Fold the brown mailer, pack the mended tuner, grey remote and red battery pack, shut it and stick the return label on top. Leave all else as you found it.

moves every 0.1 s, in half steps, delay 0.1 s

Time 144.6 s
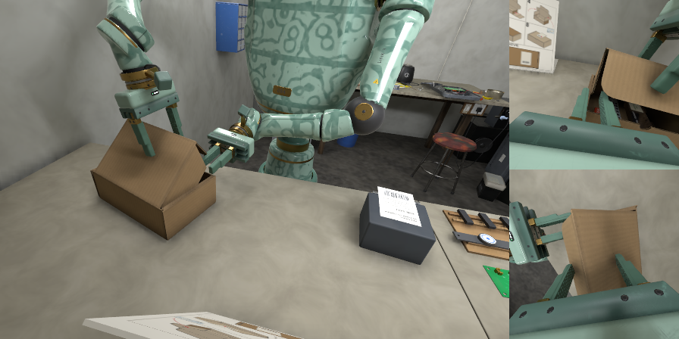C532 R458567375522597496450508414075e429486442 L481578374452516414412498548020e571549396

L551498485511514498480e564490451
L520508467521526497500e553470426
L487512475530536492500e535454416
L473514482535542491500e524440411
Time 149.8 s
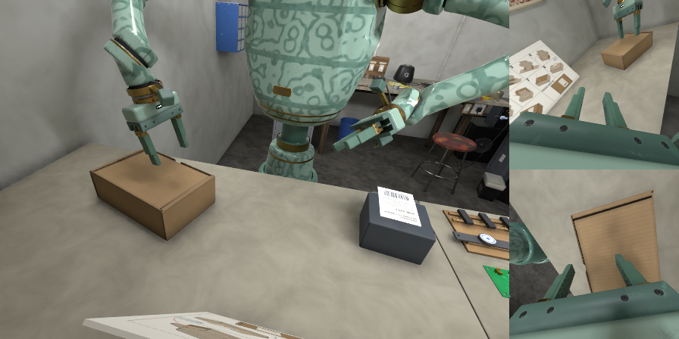C532 R459574379524597499447512416075e430488442 L557562375417532454480559578034e648496376

L603504505470518487500
L602506504470518489500
L600510504470516489500
L600514502470516487500
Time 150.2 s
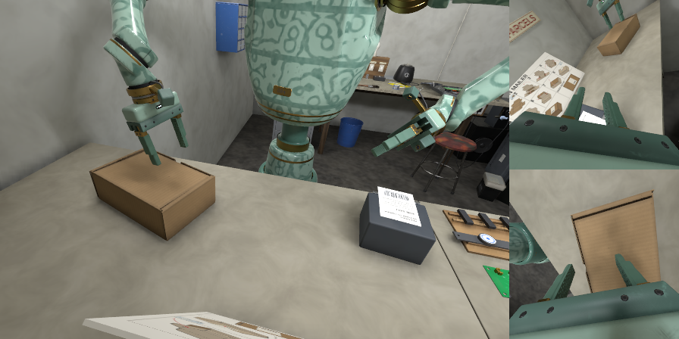C532 R459574379524597499447512416075e430488442 L580563377414530459496577564034e657483387

L595520499470518487500
L570540489470518489500
L539554482472516490500
L515538487481508492500
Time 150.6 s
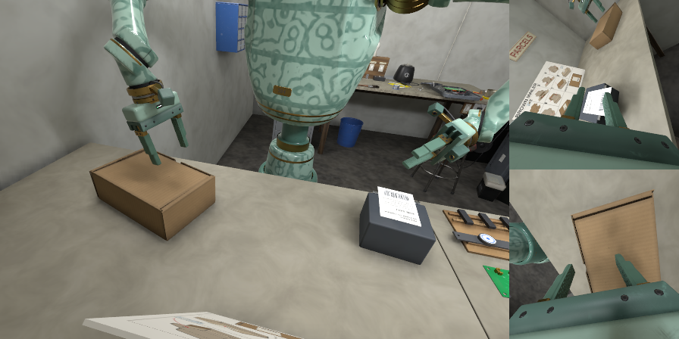C532 R459574379524597499447512416075e430488442 L598569376411530464512589544034e658481388

L503514495
hold
L500500502500500500500
hold
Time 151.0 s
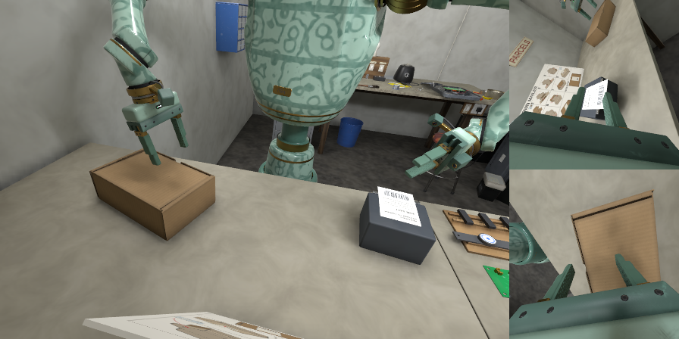C532 R459574379524597499447512416075e430488442 L599573375411530464515591539034e657485386

hold
hold
L485520501
L474540498
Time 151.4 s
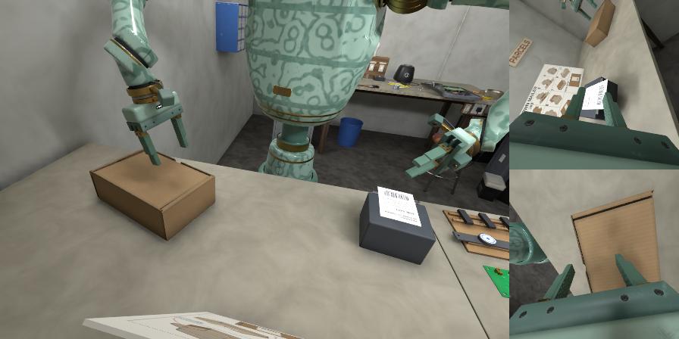C532 R459574379524597499447512416075e430488442 L599573375411530465515591539034e657485385

L472546498502500500500
L473542494
L480528487500498498500
L488514481
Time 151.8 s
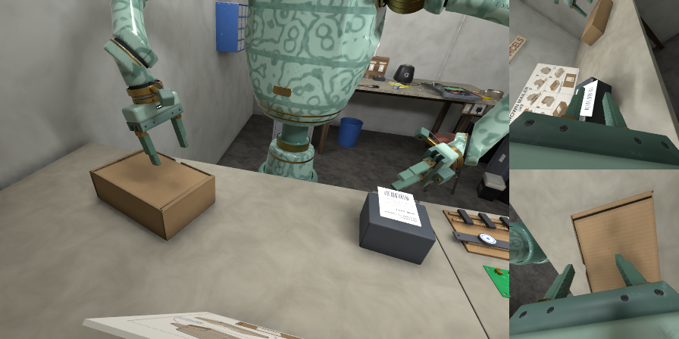C532 R459574379524597499447512416075e430488442 L592583374411530465514591540034e652496381

L491508477
L491508477500500500500
L495506487
L497500495
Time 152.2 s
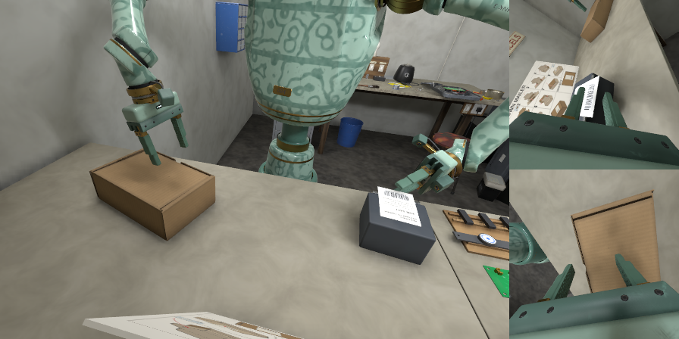C532 R459574379524597499447512416075e430488442 L590585369411530464515590540034e650498379

L500498500
L500498500500500500466
hold
hold
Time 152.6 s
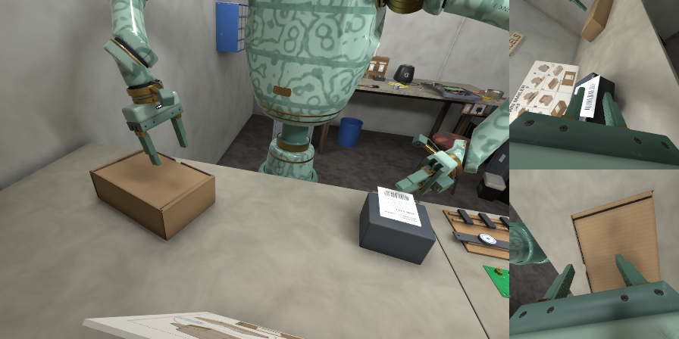C532 R459574379524597499447512416075e430488442 L590585369412530464515590540020e650498379

hold
hold
hold
L502504502
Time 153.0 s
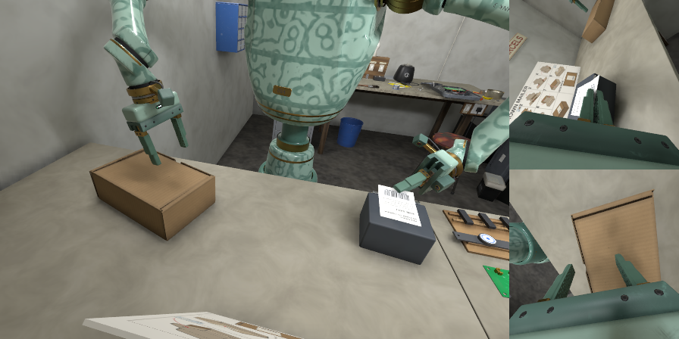C532 R459574379524597499447512416075e430488442 L590584369411529464514591539005e650498379

L502488502
L503470505
L504454511
L507440514
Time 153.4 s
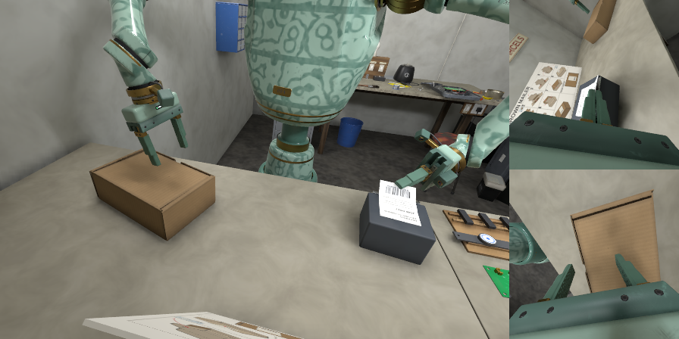C532 R459574379524597499447512416075e430488442 L590580369411530464515591540000e652494380

L506436512
L504442511
L503464507
hold
